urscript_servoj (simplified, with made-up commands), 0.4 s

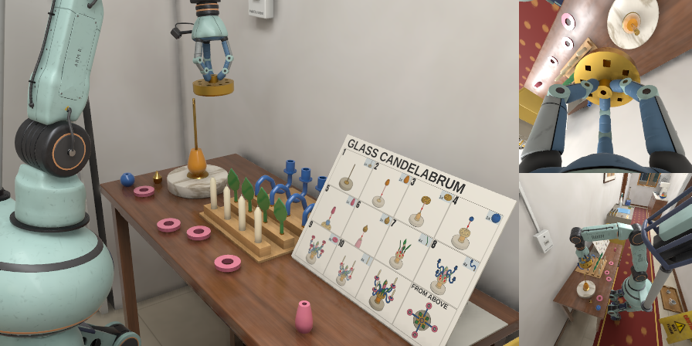R joints -7 4 86 -11 86 3, 416 2 338, -9 -19 -98, 99 9 -11, 19, tips 0 -19 146, 14 8 145, -16 8 146. Torso joints 175. Base. Camera -538 -1146 669, 65 66 -38, 71 -70 -1
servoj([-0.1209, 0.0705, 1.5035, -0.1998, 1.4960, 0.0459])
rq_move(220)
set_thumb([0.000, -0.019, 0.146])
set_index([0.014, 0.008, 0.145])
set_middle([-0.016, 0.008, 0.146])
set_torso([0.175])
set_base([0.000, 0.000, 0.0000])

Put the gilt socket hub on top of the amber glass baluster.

servoj([-0.1875, 0.1231, 1.4350, -0.2072, 1.5207, 0.0827])
rq_move(247)
set_thumb([0.000, -0.006, 0.140])
set_index([0.002, -0.002, 0.138])
set_middle([-0.002, -0.003, 0.138])
set_base([0.000, 0.000, -0.0001])
